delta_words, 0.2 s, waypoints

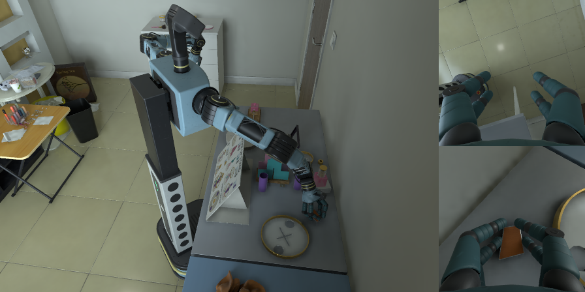R 396 1121 782, 29 81 -51, -87 0 -50, 10, tips 19 -15 128, 19 11 127, -19 24 130, -19 -24 130. L -210 903 1759, -29 94 15, 46 1 89, 67, tips 19 42 131, 19 -42 131, -19 -41 131, -19 42 131. Base. Camera 1926, -2 66 75, 100 3 0

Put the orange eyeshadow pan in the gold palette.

R right 0 open 22t500491503i500513505m500500501r500500501 L right 0 close 1t500500500i500500500m500500500r500500500 B500500500
